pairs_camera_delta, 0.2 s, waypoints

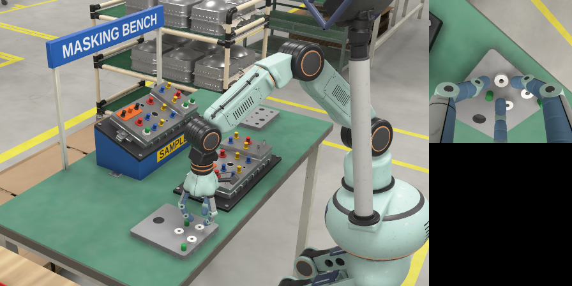R -38 203 1521, -3 88 47, -37 42 -83, 35, tips 0 -26 146, 22 13 146, -22 13 147. Base. Camera 949, 4 -88 -46

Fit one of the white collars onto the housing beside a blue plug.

position x=+0 y=+1 z=+1 rotation rx=+0.0 ry=+0.1 rz=+0.0 grip=-1 thumb thumb_x=+0 thumb_y=+0 thumb_z=+0 index index_x=-1 index_y=+0 index_z=+0 middle middle_x=+0 middle_y=+0 middle_z=+0 | base forward=+0 left=+0 turn_left=+0.0
